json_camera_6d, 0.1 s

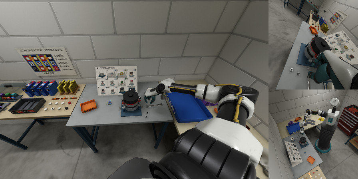R 116 100 768, 0 74 67, -95 -20 22, 8, tips 15 30 124, 15 64 125, 6 43 75, -10 40 66, -21 39 59. Base. Head -37 41. Camera 733, 0 -75 -66
{"arm": {"position": [0.116, 0.100, 0.768], "rotation": [-0.297, 0.638, -0.710, -0.955, -0.200, 0.220], "gripper": 0.008, "thumb": [0.015, 0.030, 0.124], "index": [0.015, 0.064, 0.125], "middle": [0.006, 0.043, 0.075], "ring": [-0.010, 0.040, 0.066], "little": [-0.021, 0.039, 0.059]}, "base": [0.000, 0.000, 0.000], "head": [-0.647, 0.722]}

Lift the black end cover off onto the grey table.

{"arm": {"position": [0.117, 0.088, 0.758], "rotation": [-0.289, 0.634, -0.718, -0.957, -0.193, 0.215], "gripper": 0.009, "thumb": [0.015, 0.030, 0.124], "index": [0.015, 0.064, 0.125], "middle": [0.006, 0.043, 0.075], "ring": [-0.010, 0.040, 0.066], "little": [-0.021, 0.039, 0.060]}, "base": [0.000, 0.000, 0.000], "head": [-0.647, 0.721]}
